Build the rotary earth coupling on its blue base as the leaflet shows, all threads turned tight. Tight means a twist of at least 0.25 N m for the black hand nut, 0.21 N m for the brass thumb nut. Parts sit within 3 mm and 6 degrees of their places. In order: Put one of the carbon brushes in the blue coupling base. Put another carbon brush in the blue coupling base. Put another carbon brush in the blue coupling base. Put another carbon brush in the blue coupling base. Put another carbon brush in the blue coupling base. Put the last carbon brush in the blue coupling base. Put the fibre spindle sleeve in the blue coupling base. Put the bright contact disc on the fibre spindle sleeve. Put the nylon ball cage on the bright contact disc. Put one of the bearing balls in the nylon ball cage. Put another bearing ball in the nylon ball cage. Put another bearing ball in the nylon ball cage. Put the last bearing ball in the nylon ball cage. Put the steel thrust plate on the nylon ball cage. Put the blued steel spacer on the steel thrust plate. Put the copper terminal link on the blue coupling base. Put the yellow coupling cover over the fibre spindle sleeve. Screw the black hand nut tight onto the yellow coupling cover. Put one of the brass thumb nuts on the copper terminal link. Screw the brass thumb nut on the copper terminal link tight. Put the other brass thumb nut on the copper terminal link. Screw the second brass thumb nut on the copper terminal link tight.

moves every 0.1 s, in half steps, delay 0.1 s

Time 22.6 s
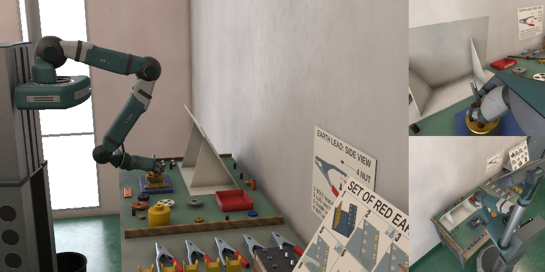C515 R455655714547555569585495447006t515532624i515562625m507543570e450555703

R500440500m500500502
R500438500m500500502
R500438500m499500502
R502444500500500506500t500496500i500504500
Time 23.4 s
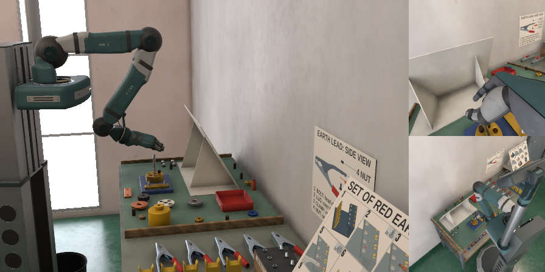C515 R455633714541561568585502447012t515528624i515566625m506544574e452527703

R506498446470500522500
R506498430466498518500
R508496418464496516500
R508496412464494514500
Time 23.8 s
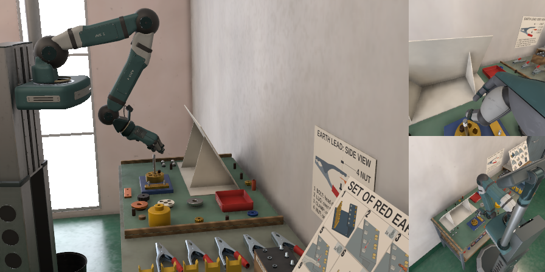C515 R456634703529579554584506446012t515528624i515566625m506544574e451512693

R506496408464492514500
R502498406464492516500
R496498404466490518500
R488498402468488520500
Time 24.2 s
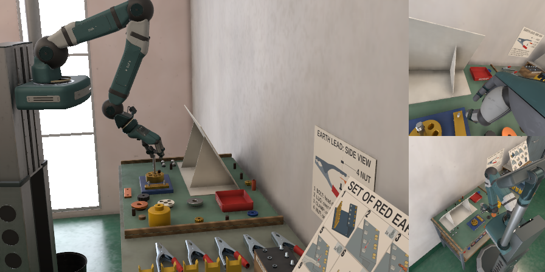C515 R456633684518593533586501450012t515528624i515566625m506544574e447501677

R482496400470488522500
R474498398472486522500
R468500394472486524500
R462512396474486522500
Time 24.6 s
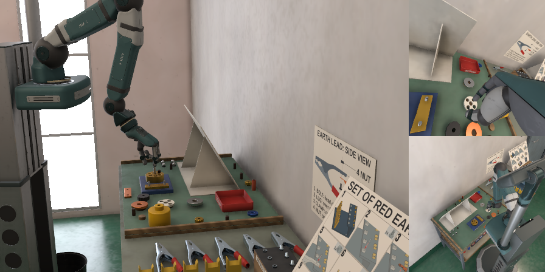C515 R452633664501599513590505457012t515528624i515566625m506544574e440494661

R460526400476486518500
R460550412474488510500
R468574430474490498500
R476584456476494488500
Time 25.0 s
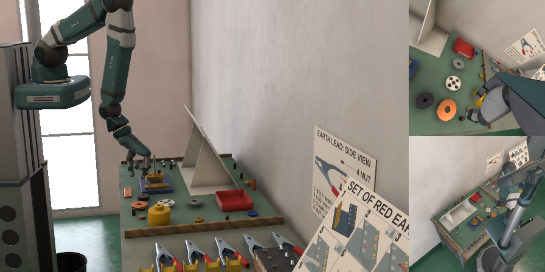C515 R444639644488599494593509465012t515528624i515566625m506544574e436497645

R484580478480496484500
R490558492486498486500
R496528498
R498506500498500496500
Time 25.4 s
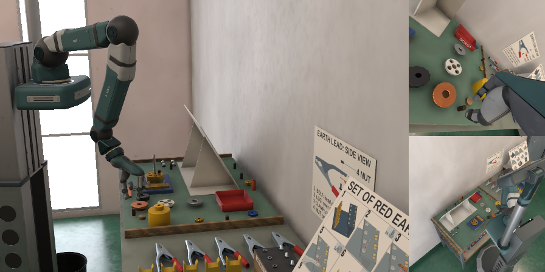C515 R440654637496598480594497467012t515528624i515566625m506544574e440520636

hold
R500500500
R504508496
R508524492500502500500
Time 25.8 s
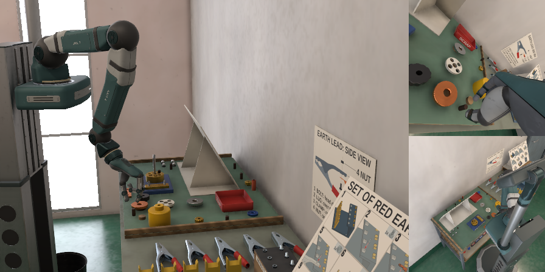C515 R440655637498598479594495467012t515528624i515566625m506544574e440522636

R506534490
R504536494
R502526498
hold
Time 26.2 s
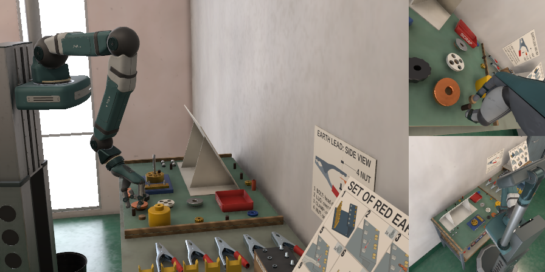C515 R441661635498598479594495466012t515528624i515566625m506544574e440528635

hold
hold
Rt500506500i500496500
hold
Rt500506500i500496500
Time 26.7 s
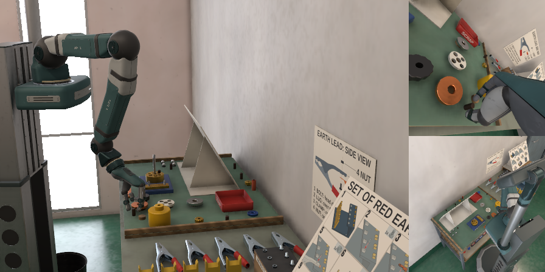C515 R441663635498598479594495466011t515529624i515565625m506544574e440529635

Rt500505500i500495500
Rt500504500
Rt500505500i500495500
Rt500502499i500498499
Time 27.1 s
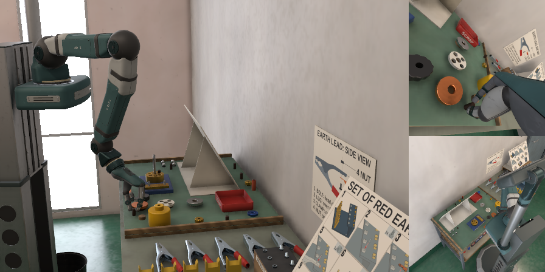C515 R441663635498598479594495466002t515535625i516560626m506543574e440529635

Rt501505498i501495498m500500499
Rt501508497i501492497m501500497
Ri501493498
Rm500500497
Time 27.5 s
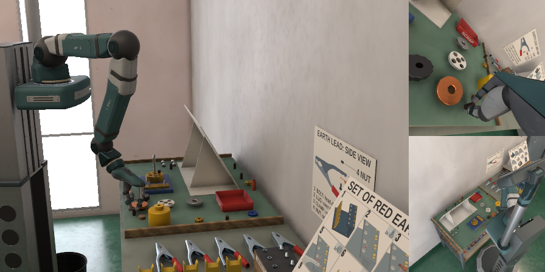C515 R441663635498598479594495466000t515536624i516559625m506544573e440529635

Rm500500497
Rm500500497
Rm500500497
hold
Rm500500497
hold
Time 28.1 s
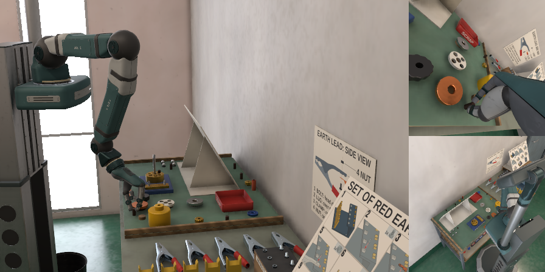C515 R441663635498598479594495466000t515536624i516559625m506544568e440529635

R500486500
R500460500502500502500m500500497
R500428500504500506500
R502404498508500512500
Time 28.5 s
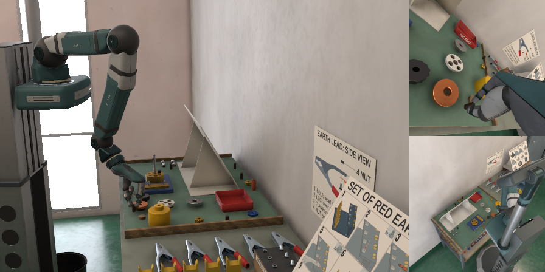C515 R441657635497598480594496466000t515536624i516559625m507544565e440525635

R504392500510500516500m500501499
R504384502510498516500
R510384512510494516500
R518388522510490516500
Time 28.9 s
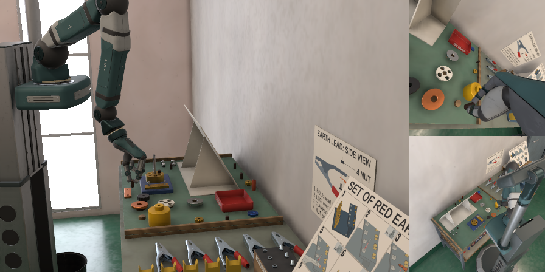C515 R442635636487598486594508467001t515536624i516559625m507545563e433497640

R530400540508484514500
R544416560506476512500
R554438578506470510500
R562464592504466506500
